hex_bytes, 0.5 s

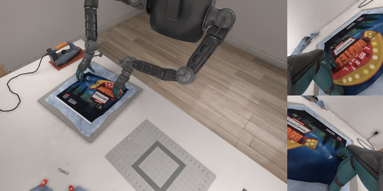R -400 961 977, -2 100 -2, -61 -3 -79, 96, tips 14 -17 121, 21 105 124, 4 109 125, -12 107 122. L -153 958 823, -1 100 -2, 61 2 79, 64, tips 14 -7 124, 21 -85 126, 4 -88 125, -12 -85 122. Base. Camera 986, 1 77 64, 100 -1 0

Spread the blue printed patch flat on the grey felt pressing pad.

7FD7AB80E80080080003381A87E8398008008007F57EF80A8008008007F98357FB80080080064E81670B80C7F384C8047FF8217FF7FF81B800800800800
